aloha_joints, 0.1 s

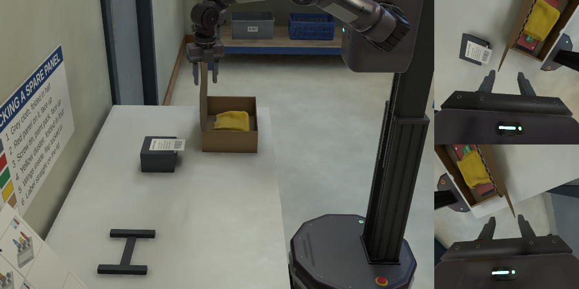R joints 123 22 -134 71 -69 40 -117, 604 -217 1096, 1 4 -100, 95 -31 -1, 49. L joints 122 17 -133 71 -67 41 -111, 604 163 1095, 1 -5 -100, -95 -30 1, 49. Torso joints 781. Base. Camera 514 1660 1714, 3 -87 -50, -100 -3 0
[2.138, 0.294, -2.314, 1.233, -1.168, 0.712, -1.943, 0.45, 2.150, 0.386, -2.345, 1.237, -1.202, 0.693, -2.048, 0.45, 0.781, 0.000, 0.000, 0.000]

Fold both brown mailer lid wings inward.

[2.104, 0.240, -2.334, 1.123, -1.178, 0.759, -2.235, 0.45, 2.120, 0.340, -2.356, 1.141, -1.208, 0.731, -2.332, 0.45, 0.781, 0.000, 0.000, 0.000]
